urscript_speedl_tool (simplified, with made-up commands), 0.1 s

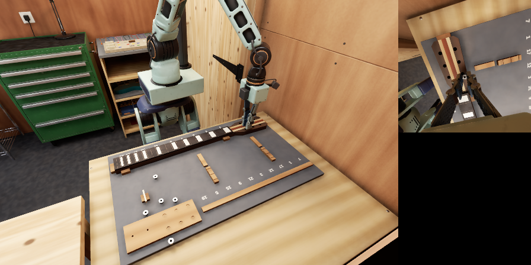R 199 492 654, 0 100 0, 41 0 -91, 13. Base. Camera 561, 0 64 77, 100 1 0

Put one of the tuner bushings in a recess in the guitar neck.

speedl(in_tool([0.011, -0.013, 0.020, 0.00, 0.00, 0.00]), a=5)
rq_move(255)
set_base([0.000, 0.000, 0.00])
